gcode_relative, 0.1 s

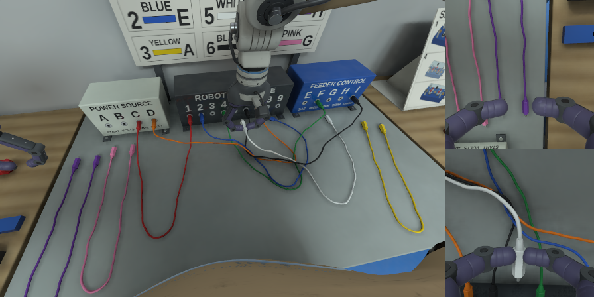R 406 -124 80, -1 -1 -100, 2 100 -1, 5, tips 0 -11 130, 0 10 131. L 345 341 125, 0 0 -100, 0 100 0, 23, tips 0 20 131, 0 -19 131. Base. Camera 108 -11 415, 59 -11 -80, -18 -98 0

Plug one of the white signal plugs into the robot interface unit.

T1 G91 G1 X17.9 Y-0.8 Z-12.4 A0.0 B-0.1 C0.2 S0.0
T2 G91 G1 X0.2 Y-0.4 Z0.1
